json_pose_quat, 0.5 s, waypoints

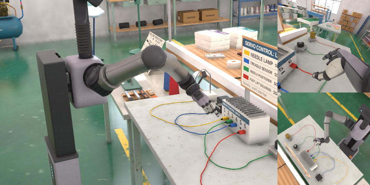R 505 -324 166, 55 -11 -83, -19 -98 0, 32, tips 13 8 105, 12 70 106, 5 36 62, -8 34 55. Base. Camera -332 -1651 820, 33 88 -34, 93 -37 -6
{"arm": {"position": [0.505, -0.324, 0.166], "rotation": [0.028, 0.952, -0.093, 0.292], "gripper": 0.032, "thumb": [0.013, 0.008, 0.105], "index": [0.012, 0.070, 0.106], "middle": [0.005, 0.036, 0.062], "ring": [-0.008, 0.034, 0.055]}, "base": [0.000, 0.000, 0.000]}

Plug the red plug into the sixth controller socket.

{"arm": {"position": [0.497, -0.324, 0.170], "rotation": [0.029, 0.952, -0.094, 0.289], "thumb": [0.012, 0.009, 0.105], "index": [0.013, 0.070, 0.106]}, "base": [0.000, 0.000, 0.001]}
